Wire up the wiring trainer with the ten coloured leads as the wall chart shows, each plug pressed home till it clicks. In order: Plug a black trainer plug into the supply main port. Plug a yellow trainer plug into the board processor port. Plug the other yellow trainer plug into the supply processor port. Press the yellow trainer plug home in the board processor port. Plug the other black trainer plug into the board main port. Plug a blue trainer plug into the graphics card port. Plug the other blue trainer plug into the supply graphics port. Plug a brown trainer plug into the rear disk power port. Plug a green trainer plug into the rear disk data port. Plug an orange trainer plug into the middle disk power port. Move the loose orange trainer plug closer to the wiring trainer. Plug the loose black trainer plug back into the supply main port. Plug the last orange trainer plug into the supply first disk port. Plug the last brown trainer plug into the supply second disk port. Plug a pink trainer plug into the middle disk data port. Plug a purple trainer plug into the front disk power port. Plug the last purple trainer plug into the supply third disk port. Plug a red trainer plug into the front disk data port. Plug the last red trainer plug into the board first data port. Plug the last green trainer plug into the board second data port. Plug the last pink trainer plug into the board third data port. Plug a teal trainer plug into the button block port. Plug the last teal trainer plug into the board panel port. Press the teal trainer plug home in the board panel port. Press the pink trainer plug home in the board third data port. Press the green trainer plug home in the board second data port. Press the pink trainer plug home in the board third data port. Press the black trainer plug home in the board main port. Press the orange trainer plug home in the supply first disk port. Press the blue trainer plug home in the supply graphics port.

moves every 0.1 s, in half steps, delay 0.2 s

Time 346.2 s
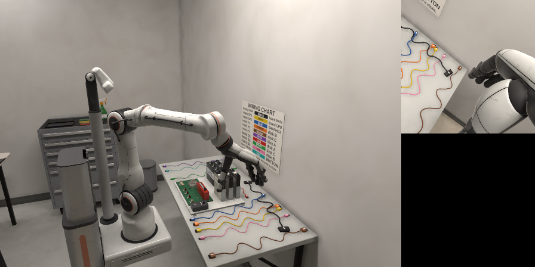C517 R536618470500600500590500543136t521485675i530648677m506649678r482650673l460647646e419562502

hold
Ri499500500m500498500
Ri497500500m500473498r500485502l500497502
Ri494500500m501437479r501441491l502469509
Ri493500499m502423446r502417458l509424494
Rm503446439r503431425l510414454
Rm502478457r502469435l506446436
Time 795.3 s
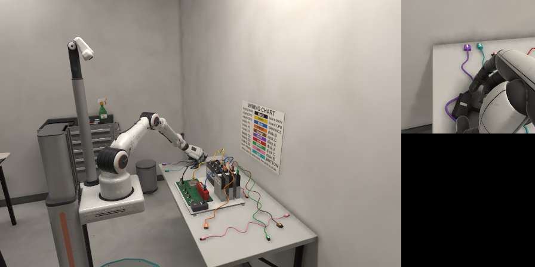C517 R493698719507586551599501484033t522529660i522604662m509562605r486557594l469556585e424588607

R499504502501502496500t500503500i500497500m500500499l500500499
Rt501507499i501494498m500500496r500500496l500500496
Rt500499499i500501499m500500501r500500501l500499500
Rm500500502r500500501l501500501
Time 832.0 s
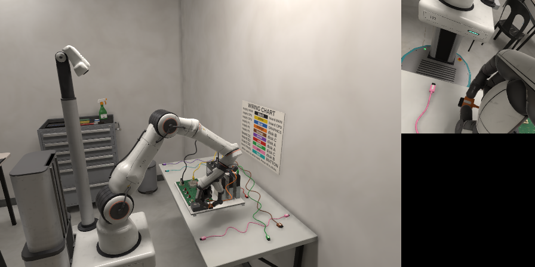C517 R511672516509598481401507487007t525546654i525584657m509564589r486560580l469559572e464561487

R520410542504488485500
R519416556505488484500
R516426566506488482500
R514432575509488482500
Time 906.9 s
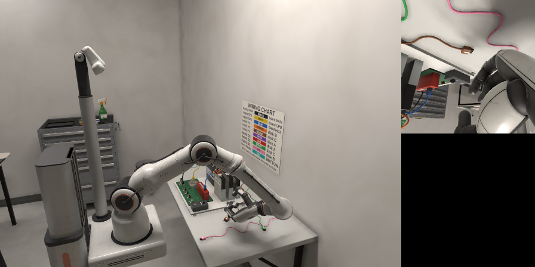C517 R535667524440480577461592493021t524537655i524596657m509562605r486557594l470555585e502584472

R502498504528478468500
R502498504528476468500
R500498503528476468500
R502498501526476470500
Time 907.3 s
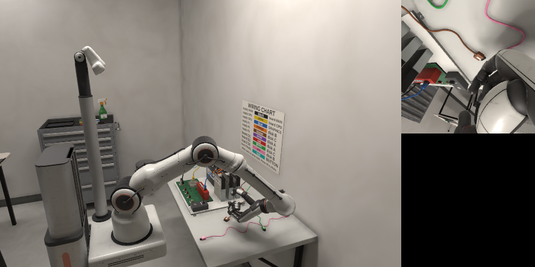C517 R535667524422481560483598509021t524537655i524596657m509562605r486557594l470555585e503586474

R503500502526474470500
R502500504528474471500
R501500506528474471500
R500502503528472471500
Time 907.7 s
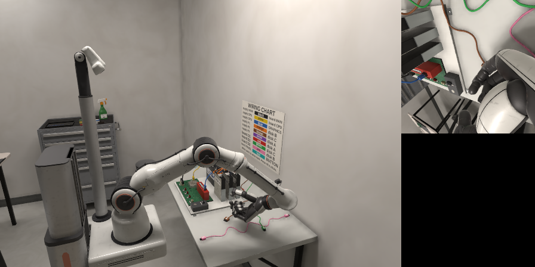C517 R535668524408490539502596529021t524537655i524596657m509562605r486557594l470555585e504587477

R500502503528472471500
R502504504527472473500
R502502504527470473500
R500504503528468474500
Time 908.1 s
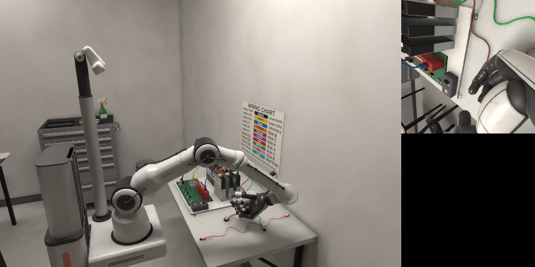C517 R535669523402503520512587548021t524537655i524596657m509562605r486557594l470555585e504589480

R500504503527470476500
R500506503527470476500
R500506503527468476500
R500506503529466477500
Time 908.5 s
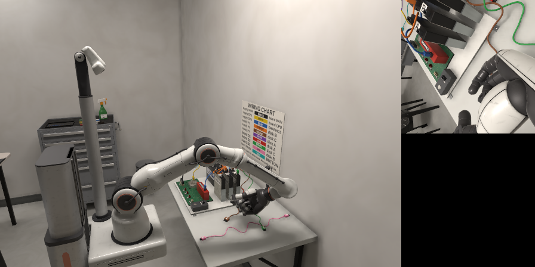C517 R536672523403522497514570570021t524537655i524596657m509562605r486557594l470555585e505590483

R500508503527466478500
R500510503527466478500
R500510503529466480500
R500510503528466481500
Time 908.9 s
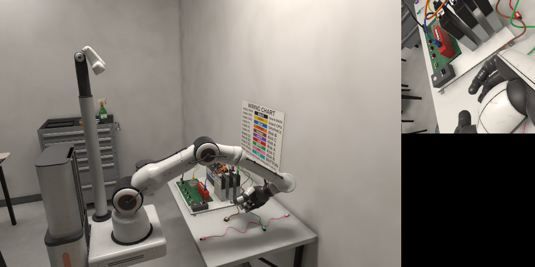C517 R537675523411541479504552586021t524537655i524596657m509562605r486557594l470555585e504590486

R502512501526466483500
R500512503528464484500
R499512502528464484500
R500514500528464484500
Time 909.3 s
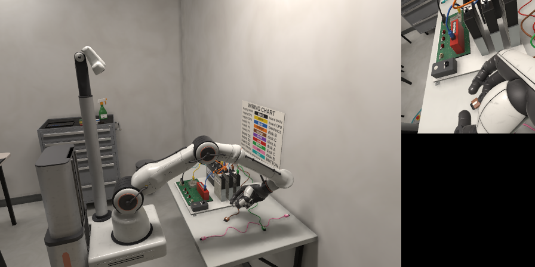C517 R538678523425558468486533593021t524537655i524596657m509562605r486557594l470555585e503590489

R500516500528464484500
R500518500530462485500
R500518500528462487500
R500518500529464490500
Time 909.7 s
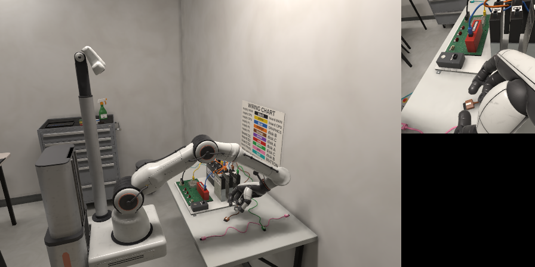C517 R539683523443574464462516591021t524537655i524596657m509562605r486557594l470555585e503589491

R498518499526466490500
R498518499525470491500
R497516500519474495500
R497514498514480496500
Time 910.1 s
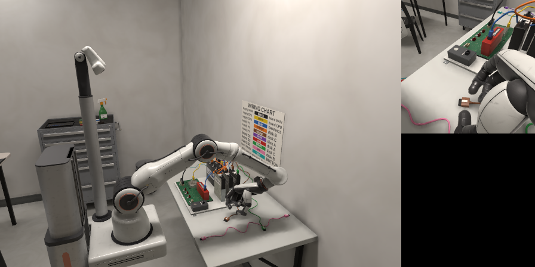C517 R540688524459585467439502580021t524537655i524596657m509562605r486557594l470555585e502589493

R497510498510488497500
R497506498507492498500
R498504499
hold
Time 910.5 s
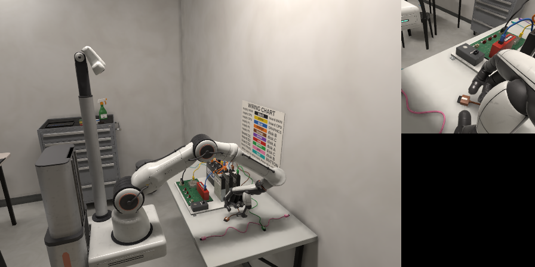C517 R540691524466590472429495571021t524537655i524596657m509562605r486557594l470555585e502590494

hold
hold
R485502506499500502500
R470508515495500503500
R467520519493500505500
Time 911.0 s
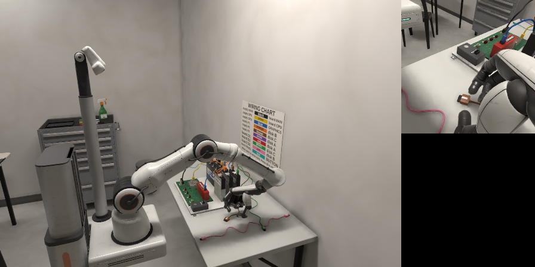C517 R541692524466590472428495570021t524537655i524596657m509562605r486557594l470555585e502590494

R471530518495500503500
R478534511496500502500
R488530506
R494522501
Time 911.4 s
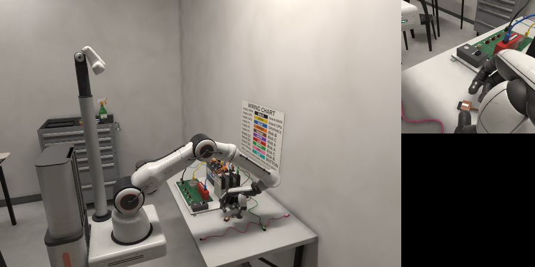C517 R534696527464588468429496570021t524537655i524596657m509562605r486557594l470555585e501590498

R497516498
R498510499
R498506499
hold
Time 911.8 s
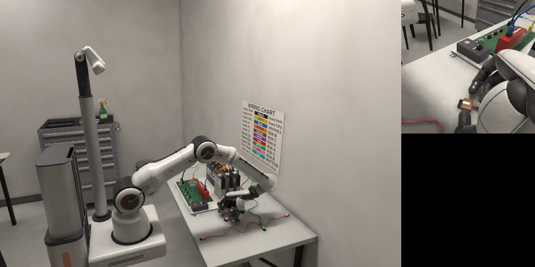C517 R533701528464587467429497570021t524537655i524596657m509562605r486557594l470555585e502593499

hold
hold
Rt501509500i501495500
R498500499
Rt500506500i501495500
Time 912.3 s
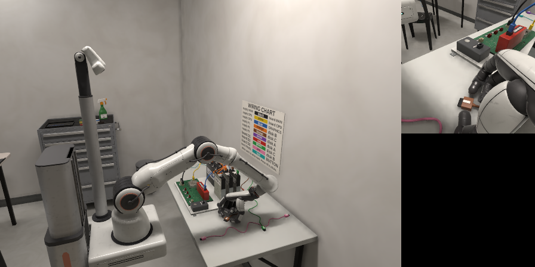C517 R533702528464587467429497570021t524537655i524596657m509562605r486557594l470555585e502593499

Ri500495500
Rt499499500i500495500
Rt500500499i500495500
Rt500503500i501495500
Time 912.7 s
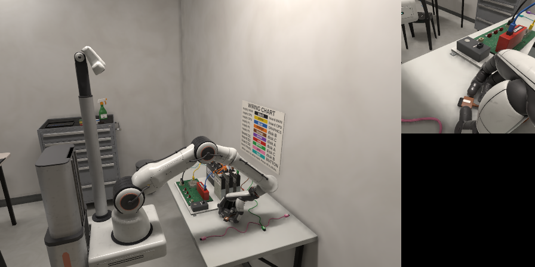C517 R533703528464587467429497570010t525545655i525591657m509562605r486557594l470555585e502593499

Rt500504500i501495500
Rt500502499i500497498
Rt501508496i501491495m500500497r500501497l500501497
Rt502514493i503485492m500500495r500500496l501500496
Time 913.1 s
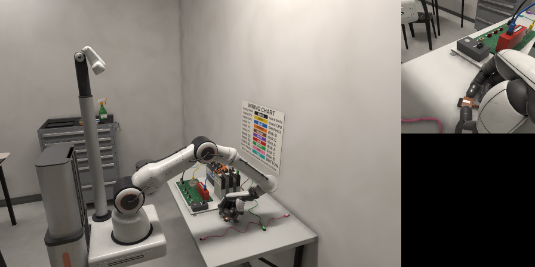C517 R533703528464587467429497570007t524546655i525586658m509562605r486557594l470555585e502593499

Rt502516492i503484492r500500496l501501496
Rt502518492i503483492m500500495r500500496l501501496
R503492500m500500496r500500496
R508486499501500498500m500500496r500500496l500501497
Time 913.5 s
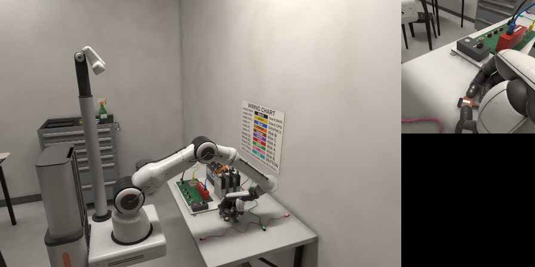C517 R533703528464587467429497570006t525546654i526585656m509562601r486557590l470556581e502593499

R517478501502502494500m500500496r500501496l500501497
R526470506503502490500m500500496r500501496l500501497
R540458511502500484500m500500496r499501496l500501497
R552448515505498478500m500501496r499501496l500501497
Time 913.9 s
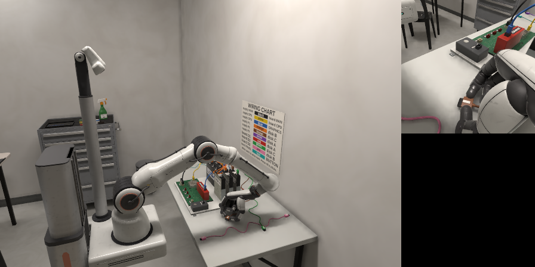C517 R535700528465588468429497570006t524546655i525585657m509562595r486557585l470557577e502592498

R558438520504498472500
R561434523502500468500
R563432527500500464500m500501499r500502499l500501499
R560434527501500463500
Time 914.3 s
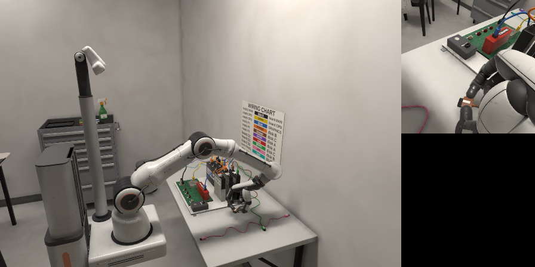C517 R545692531476593470429504570006t524546655i525585657m509563591r486558581l469559573e499587498

R558434530500500462500
R556432532500500462500r499502499
R554432535501502463500
R551432538503504461500
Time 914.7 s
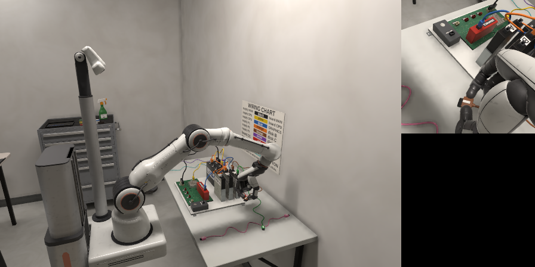C517 R559678537501596471433522570007t524546655i525585657m509564590r486560580l469560572e493579499

R546432542504504460500
R544432545505504458500
R537432550507504459500
R532436553510506459500
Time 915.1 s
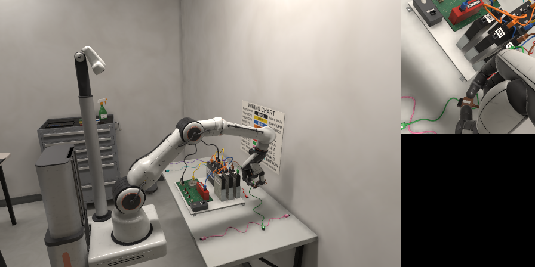C517 R574662547529591471444540573007t524546655i525585657m509564589r485561579l469560572e487572500

R524436560512506459500
R513438564514506460500
R496444569515506461500
R486452573520504462500
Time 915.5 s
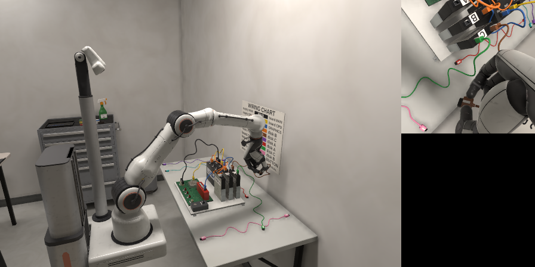C517 R583647559553581474462550578007t524546655i525585657m509564589r485561579l469560572e478564501

R470462573523502467500
R457470576525500469500
R443482575526498474500
R433492572527496478500
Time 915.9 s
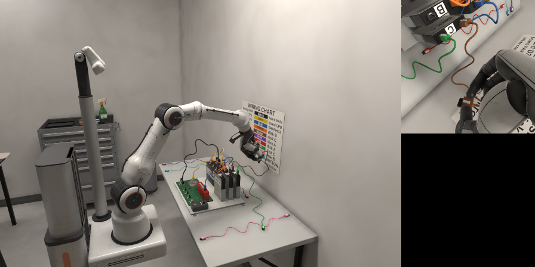C517 R581636575571568481478547586007t524546655i525585657m509564589r485561579l469560572e466556500

R427502567526492483500
R422510563524490486500
R421516557522490492500
R419520553521490493500
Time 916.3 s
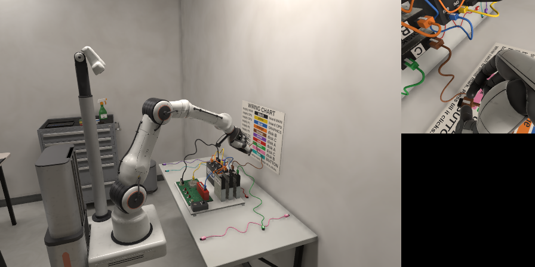C517 R569633592581558494483533593007t524546655i525585657m509564589r485561579l469560572e455550498

R435518540517492495500
R453516527511494499500
R461514523507496501500
R463514521507496501500
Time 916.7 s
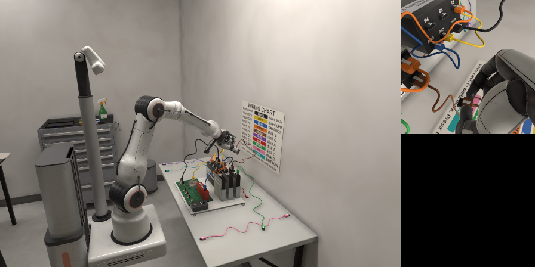C517 R554636604584553507479520596007t524546655i525585657m509564589r485561579l469560572e449548497

R459514523508494499500
R441522532513490500500
R421536545516488502500
R413548548516486505500
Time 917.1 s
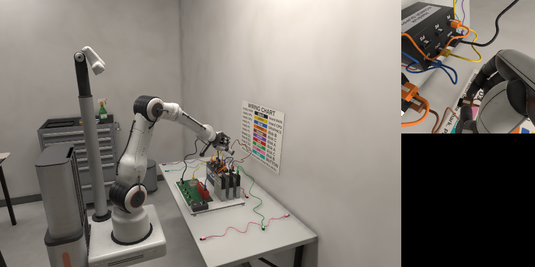C517 R546639609584553513476514596007t524546655i525585657m509564589r485561579l469560572e447548498

R417552547515486504500
R432552538513488506500
R450550531511490506500
R469544524508492503500
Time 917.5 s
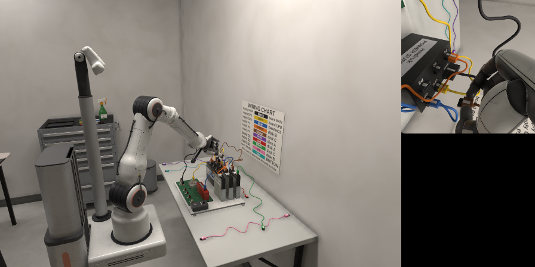C517 R531647619581553525468504595007t524546655i525585657m509564589r485561579l469560572e446549502

R485534516505496504500
R495524509
R501514506
R503508502
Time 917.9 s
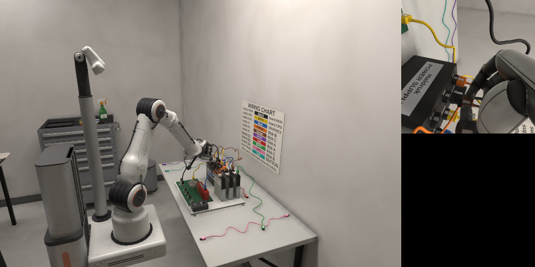C517 R522657626578553533463497593007t524546655i525585657m509564589r485561579l469560572e448552508

R503504500
hold
hold
hold
